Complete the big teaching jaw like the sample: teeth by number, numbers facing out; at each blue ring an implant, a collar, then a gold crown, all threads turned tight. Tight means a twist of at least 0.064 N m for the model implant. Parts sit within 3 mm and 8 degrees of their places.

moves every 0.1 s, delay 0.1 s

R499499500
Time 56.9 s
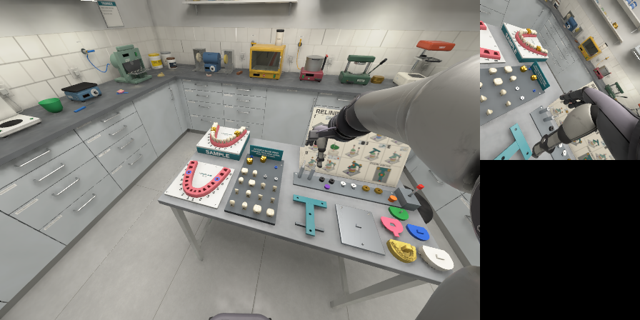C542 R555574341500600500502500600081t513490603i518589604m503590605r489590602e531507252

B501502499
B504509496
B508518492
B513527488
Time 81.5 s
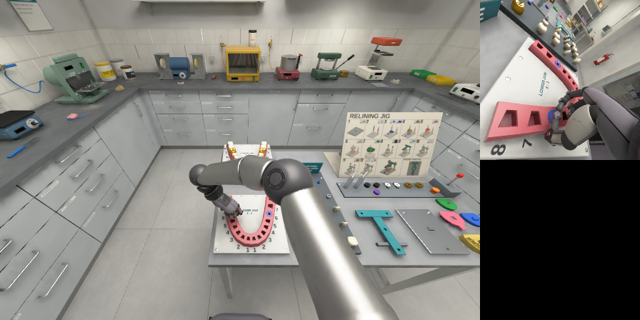C542 R491635326500600500588500453011t514521590i519552592m505537553r491536547e522556298

R501499499501435500500m500500505r500498506
R501499500500427500500i498501500m500500504r500499504e509466489
R501499500500425499500i498500500m500499504r500500503
R501499500500424499500
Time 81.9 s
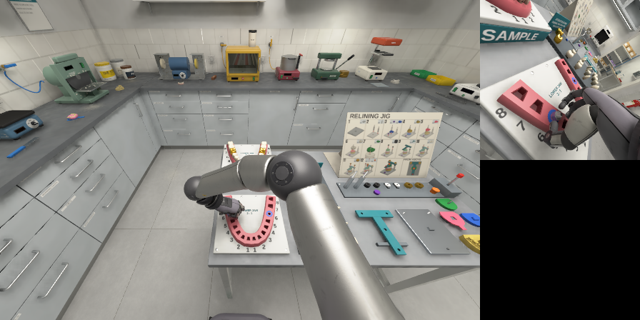C542 R492635326499600500599501514015t514520590i516558592m505537560r491534554e523548296

R501499500500424499500i499500500
R500499500500424500500
R500499500500424500500
R499499499500424500500
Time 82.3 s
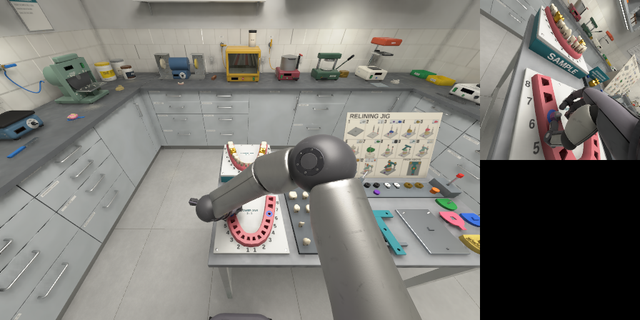C542 R492635327500600500553500585015t514520590i514558592m505536562r491534555e531538293

R498499499500424500500
R498499499500424500500
R498500499500423500500
R498500500500423500500
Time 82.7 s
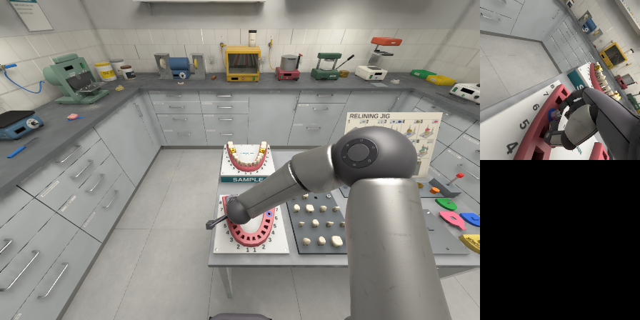C542 R491635328500600500470500595015t514520590i514559592m505536562r491534555e546534290

R498500500501424500500
R499499499500424500500e500511508
R499500498500424500500
R499499498500423500500
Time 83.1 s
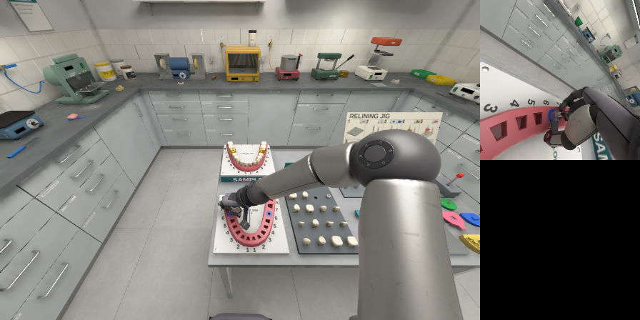C542 R491635328500600500408500538015t514520590i514559592m505536562r491534555e551536290

R500500497500424500500e476529519
R500500497499424499500
R499499496499424499500
R499499496499424499500
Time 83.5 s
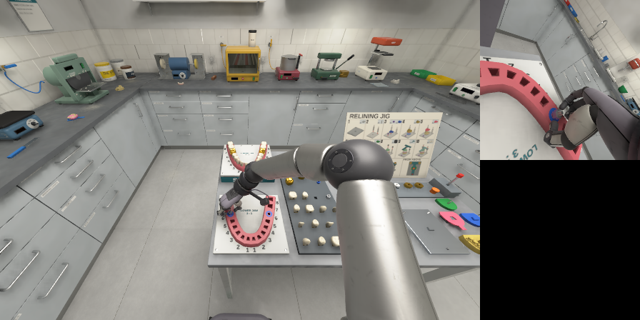C542 R490636328500600501412500453015t514520590i514559592m505536562r491534555e544545296

R500498496499424499500
R500499497499428499500
R500498497499449500500
R499498498499472500500
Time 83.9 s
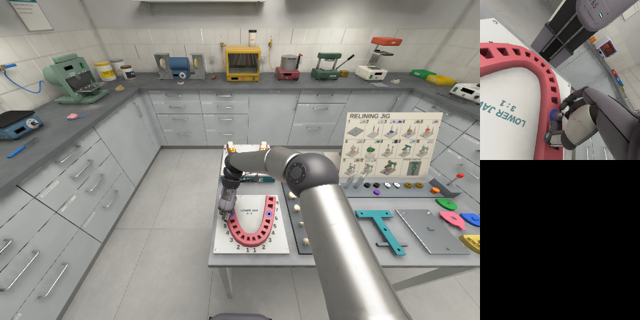C542 R491636327500600501478501402015t514520590i514559592m505536562r491534555e531555299

hold
hold
R500500499
hold
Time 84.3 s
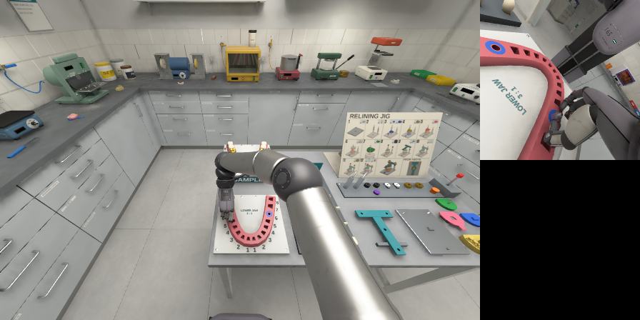C542 R490635327500600500503500400015t514520590i514559592m505536562r491534555e526557299

Rt500505500i500495500
R500501499
R500502499i500495500
Ri501495500
Ri501495500
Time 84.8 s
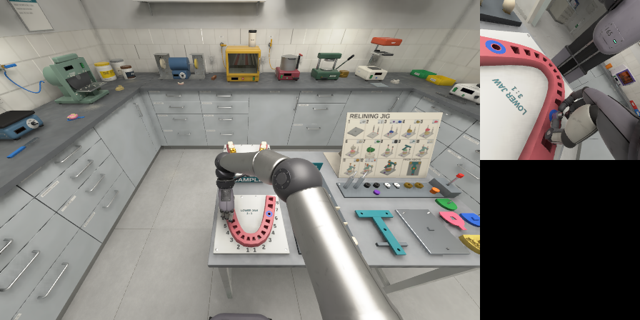C542 R491636326500600500503500400008t514524590i515554592m505536562r491534555e527557300

Rt500499500i500495500
R499499499500504500500t500497500i500495500
R499499499500511500500t500501500i500498499
R500499500501527500500t501506498i501495497m500500498r500500499
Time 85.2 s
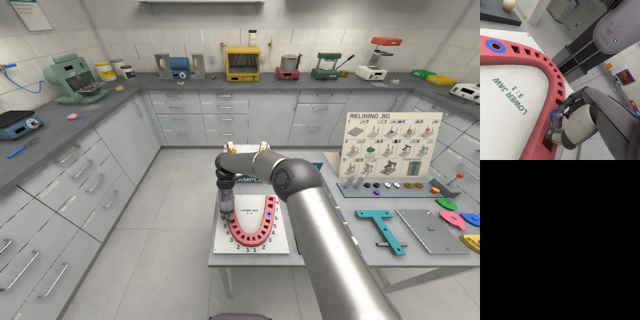C542 R490636326500600500502500400006t514524590i515549592m505536562r491534555e527557300

R500500501501546500500i501495496m500500497r500500497
R500499502500561500500t501504498i501496497e536478496
R500499502500570500500t501505498i501495497m500500497
R501499502500574500500t501506498i501493497m500500497r500500498
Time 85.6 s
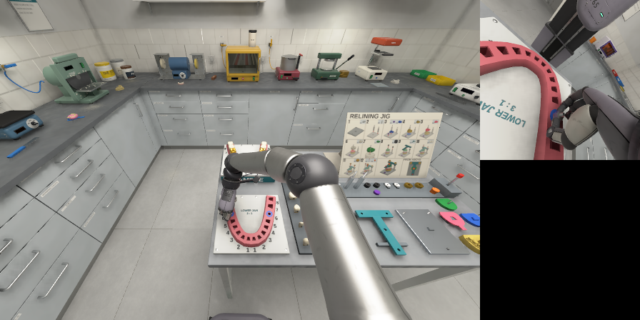C542 R490636327500600501460501408004t514526590i515548591m505536560r491534553e534553299

R501498502500575500500t501507498i501492497r500500498
R502498501500575501500t501508497i502491496m500500497r500500498
R502498501500575501500t501509496i502490495r500500498
R503499501500575501500t501510496i502489494m500500497r500501498
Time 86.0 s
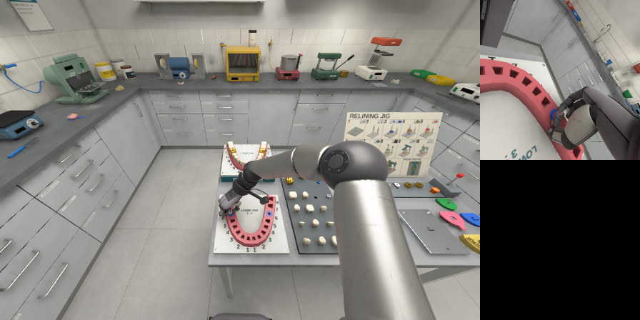C542 R490636327500600501405501468003t514526590i515548592m506536556r491534551e547543295

R503499500500575500500r500501498
R503499500500574500500m500501498r500501498e505486491
R504499499500574500500t502510495r500501498
R504499498500574499500
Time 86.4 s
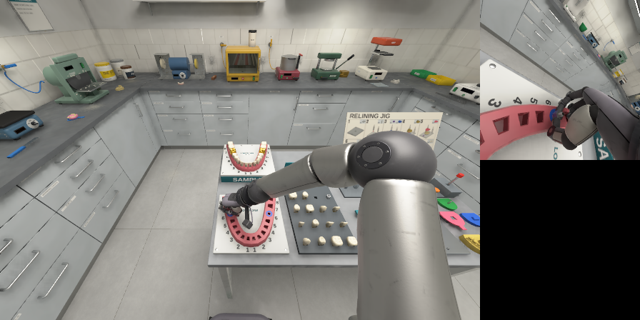C542 R490636328500600500414500551003t514527590i518547591m506537553r491535548e551536290

R504499498500574499500e472500504
R503499498500574499500e462502505
R503499497501574499500
R502498497501574499500
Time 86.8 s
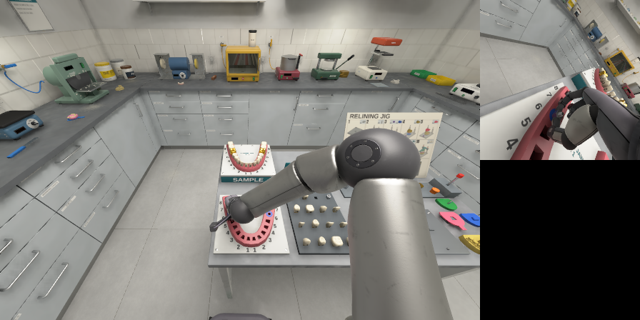C542 R491636328499600499481501598003t514527590i518547592m506537553r491536547e545536291

R502498496500574499500
R501499496500574499500
R501499496500575500500
R500498496500574500500
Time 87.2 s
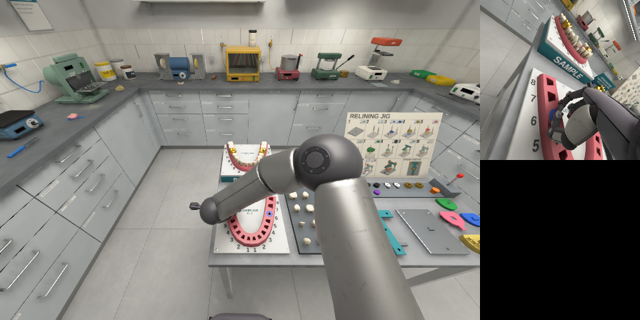C542 R492636327499600500561500579003t514526590i518547592m506537553r491536547e530540293

R499498497499574500500
R499498497499574500500
R499498497499574500500
R499498498499561500500t503511495
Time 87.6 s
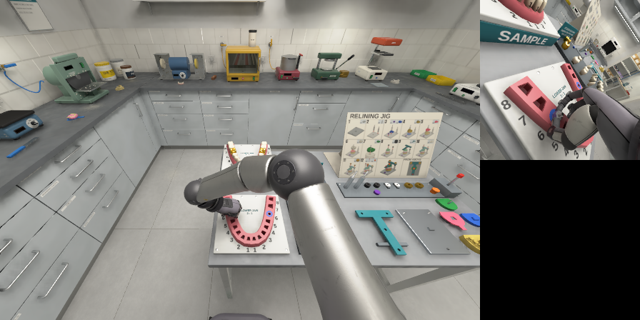C542 R492636326499600500600501506003t514526590i518547592m506537553r491536547e523550296

R499498498500538499500
R500498498500518500500
Rt503510495i499492495
Rt503506497i499495497
